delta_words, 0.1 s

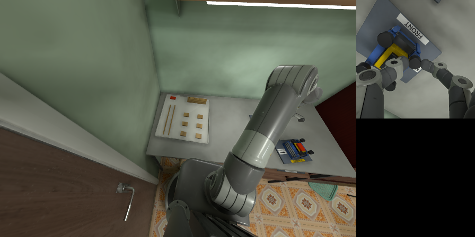R 659 726 429, 0 100 0, -79 0 -62, 19, tips 0 -24 178, 30 125 157, 0 18 175, -30 125 157. Base. Camera 835, 0 85 53, 100 0 0

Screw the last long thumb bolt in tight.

R right 0 tipaway 0 close 15t500509498i500502499m500482492r500502499 B500500500
